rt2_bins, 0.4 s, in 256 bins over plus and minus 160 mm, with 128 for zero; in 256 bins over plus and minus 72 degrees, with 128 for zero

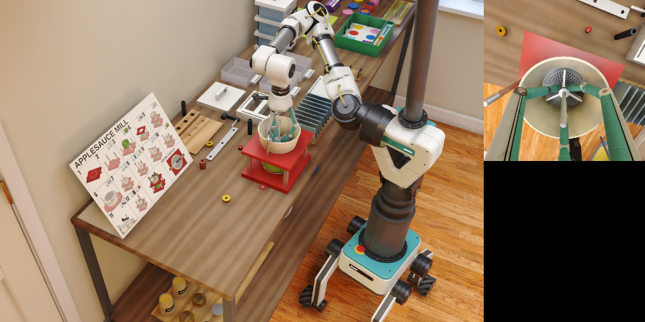R 262 -378 921, 0 2 -100, -100 -2 0, 17, tips 0 -14 199, 12 7 199, -14 8 199. Base. Camera 1379 442 2119, -54 -48 -69, -67 75 0

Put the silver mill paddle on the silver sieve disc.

0 128 128 128 128 128 128 217 128 119 129 136 134 130 119 133 130 128 128 128
